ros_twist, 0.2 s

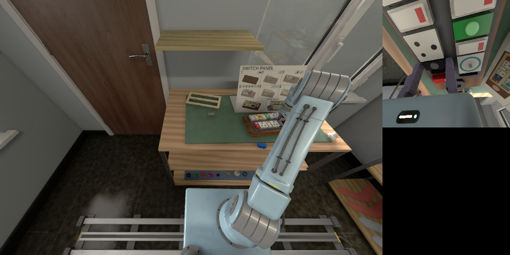R 556 -335 74, 0 1 -100, 99 14 0, 47. Base. Camera 17 186 636, 64 1 -77, 2 -100 0

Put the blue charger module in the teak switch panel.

twist: {linear: {x: 0.009, y: 0.002, z: 0.025}, angular: {x: 0.00, y: 0.00, z: 0.00}}
gripper: {position: 0.047}
cmd_vel: {linear: {x: 0.000, y: 0.000}, angular: {z: 0.00}}
